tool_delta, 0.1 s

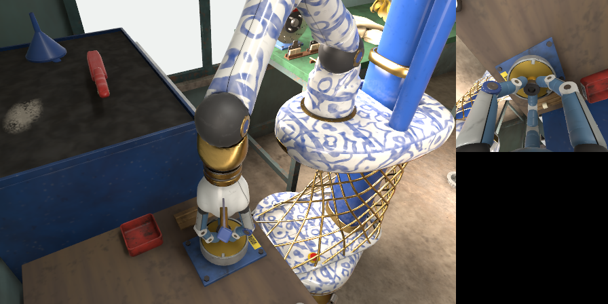R -10 500 370, 0 100 1, -88 -1 47, 20, tips 0 -17 145, 14 8 146, -17 11 145. Camera 1366, 0 64 77, 100 0 0

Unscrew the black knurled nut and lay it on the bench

R501500500500500493488t500500499i494505499m496496501
